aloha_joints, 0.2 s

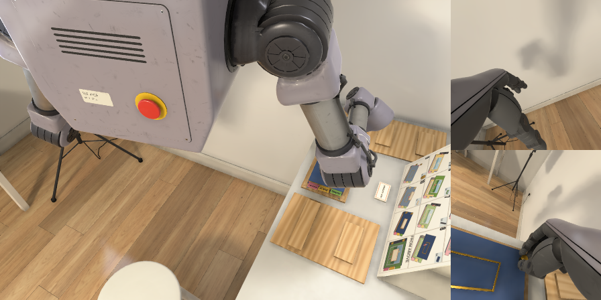R joints 6 22 78 57 -72 -74, 432 -339 782, 0 0 -100, 47 88 0, 7, tips 14 36 124, 21 58 125, 5 59 125, -12 42 56, -28 39 52. L joints 0 21 100 19 -62 4, 487 386 893, 0 0 -100, -100 0 0, 96, tips 15 12 123, 26 -105 124, 5 -106 125, -16 -106 122, -40 -102 103. Torso joints 644. Base. Camera -405 -270 1619, 65 23 -73, 28 -96 -5
[-0.003, 0.368, 1.741, 0.332, -1.080, 0.070, 1.00, 0.015, 0.012, 0.123, 0.026, -0.105, 0.124, 0.005, -0.106, 0.125, -0.016, -0.106, 0.122, -0.040, -0.102, 0.103, 0.098, 0.384, 1.360, 1.000, -1.249, -1.289, 0.08, 0.014, 0.036, 0.124, 0.021, 0.058, 0.125, 0.005, 0.059, 0.125, -0.012, 0.042, 0.056, -0.028, 0.039, 0.052, 0.644, 0.000, 0.000, 0.000]

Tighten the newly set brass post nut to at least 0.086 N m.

[-0.004, 0.369, 1.742, 0.331, -1.079, 0.070, 1.00, 0.015, 0.012, 0.123, 0.026, -0.105, 0.124, 0.005, -0.106, 0.125, -0.016, -0.106, 0.122, -0.040, -0.102, 0.103, 0.016, 0.376, 1.450, 0.931, -1.101, -1.057, 0.00, 0.017, 0.053, 0.119, 0.021, 0.051, 0.123, 0.005, 0.052, 0.122, -0.012, 0.042, 0.056, -0.027, 0.039, 0.051, 0.644, 0.000, 0.000, 0.000]
